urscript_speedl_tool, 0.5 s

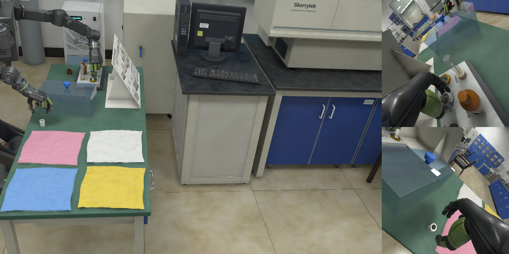R -631 1029 1619, 0 100 -1, 97 1 24, 50, tips 15 14 124, 24 79 125, 6 79 125, -10 40 66, -22 39 59. L -484 1062 2133, 1 100 0, -28 0 96, 23, tips 15 -27 125, 24 -64 125, 6 -67 125, -10 -43 56, -22 -42 51. Base. Camera 1918, 5 55 84, 100 -9 0

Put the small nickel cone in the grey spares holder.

speedl(in_tool([0.000, 0.000, 0.000, 0.00, 0.00, 0.00]), a=5) # right
rq_move(123) # right
set_thumb([0.000, 0.000, 0.000]) # right
set_index([0.000, 0.000, 0.000]) # right
set_middle([0.000, 0.000, 0.000]) # right
set_ring([0.000, 0.000, 0.000]) # right
set_little([0.000, 0.000, 0.000]) # right
speedl(in_tool([0.001, 0.001, 0.016, 0.00, 0.00, 0.00]), a=5) # left
rq_move(233) # left
set_thumb([0.000, 0.000, 0.000]) # left
set_index([0.000, 0.000, 0.000]) # left
set_middle([0.000, 0.000, 0.000]) # left
set_ring([0.000, 0.000, 0.000]) # left
set_little([0.000, 0.000, 0.000]) # left
set_base([0.000, 0.000, 0.000])
